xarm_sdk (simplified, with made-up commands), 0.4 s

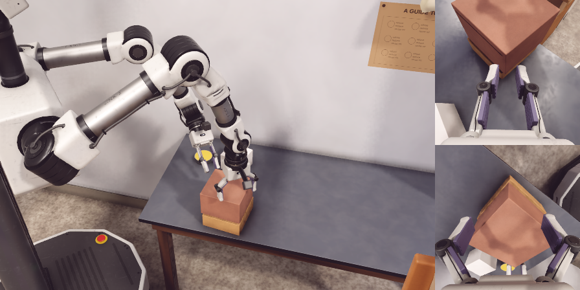R 551 -276 160, 2 0 -100, -99 14 -2, 95. L 560 -90 125, -9 -79 -60, -99 10 0, 25. Camera 30 -1159 1170, 36 69 -62, 88 -48 -2
right.set_servo_cartesian([551.1, -276.4, 159.8, -179.0, 0.1, -97.8])
right.set_gripper_position(842)
left.set_servo_cartesian([560.3, -89.5, 124.8, 179.8, -53.0, -95.8])
left.set_gripper_position(223)

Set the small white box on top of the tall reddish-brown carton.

right.set_servo_cartesian([592.0, -202.1, 203.3, -171.8, -0.8, -109.8])
left.set_servo_cartesian([516.1, -12.3, 145.1, 179.8, -53.0, -95.7])
left.set_gripper_position(477)
